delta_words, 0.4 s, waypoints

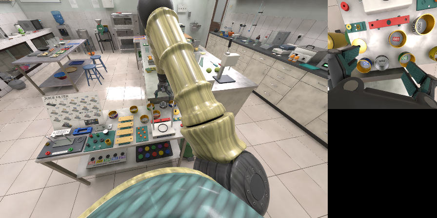R -6 616 782, 1 100 -2, -97 1 25, 112. Base. Head -41 44. Camera 802, 0 70 72, 100 0 0

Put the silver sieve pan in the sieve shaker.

R right 1 down 84 away 49 cw 9 close 16 B500500500
